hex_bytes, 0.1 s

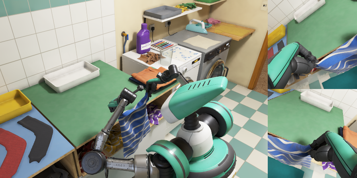R 95 788 1116, -24 94 -24, -70 0 71, 0, tips 18 47 123, 26 52 126, 5 40 121, -10 43 56, -22 42 51. L -74 786 941, 7 99 8, 70 1 -71, 0, tips 14 -43 124, 25 -49 125, 6 -49 125, -10 -43 56, -22 -42 51. Base. Camera 1791, 0 55 83, 100 0 0

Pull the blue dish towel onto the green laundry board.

800800800800800800FF68008008008008008008008008008008008008008008007F87FE802800800800FFF800800800800800800800800800800800800800800800800800800
